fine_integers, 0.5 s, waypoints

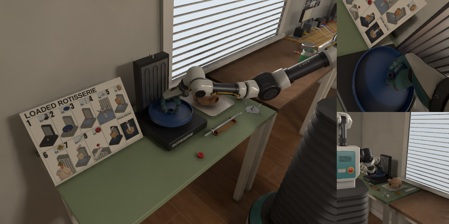R 621 -500 922, -1 -2 -100, 74 -67 0, 28, tips 16 24 124, 24 67 125, 6 67 125, -10 43 56, -22 42 51. Base. Camera 1029 346 1609, -34 -73 -60, -91 42 1
62055,-49960,92208,28606,12752,-273,2779,1559,2396,12421,2417,6684,12513,590,6665,12516,-1034,4303,5602,-2212,4204,5067,0,0,0

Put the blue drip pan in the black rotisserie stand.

62053,-49946,89568,28609,12755,-281,1283,1597,3750,12074,2282,5945,12322,589,6043,12317,-1068,4248,5585,-2160,4162,5082,-12,-4,-4
